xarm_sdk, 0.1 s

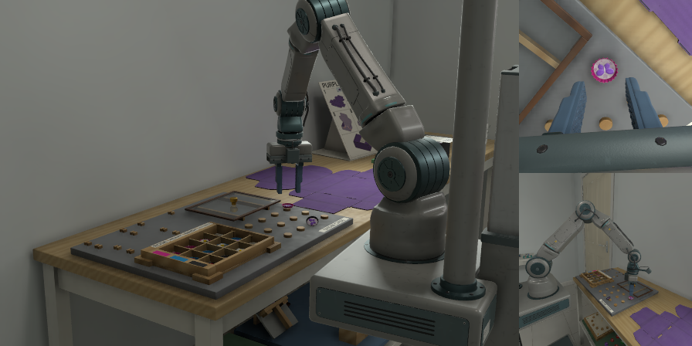R 473 -309 877, 0 1 -100, -76 -65 0, 39. Base. Camera -314 1274 1374, 47 -85 -25, -87 -48 0
arm.set_servo_cartesian([473.5, -308.6, 877.2, -179.8, 0.3, -49.7])
arm.set_gripper_position(299)
base.move(0.0, 0.0, 0.0)

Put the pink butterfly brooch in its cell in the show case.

arm.set_servo_cartesian([474.5, -308.1, 872.6, -179.8, 0.2, -49.7])
